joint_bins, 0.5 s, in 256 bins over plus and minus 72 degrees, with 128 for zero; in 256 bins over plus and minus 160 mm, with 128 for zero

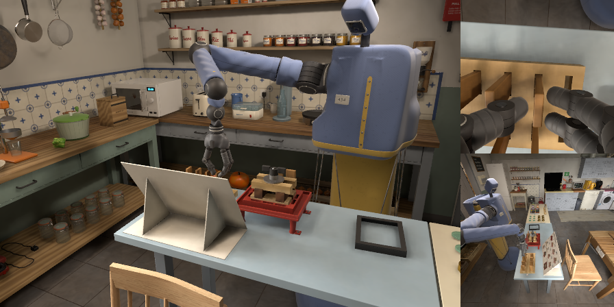R joints 124 66 -133 125 -73 4 45, 581 -439 958, 1 0 -100, -18 98 0, 18, tips 0 -21 177, 15 19 178, -15 19 178. Torso joints 710. Base. Camera 1665 417 1520, -76 -55 -33, -58 81 -3

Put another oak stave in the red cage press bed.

128 128 128 128 128 128 128 0 128 132 128 128 120 128 128 119 128 128 128 128 128
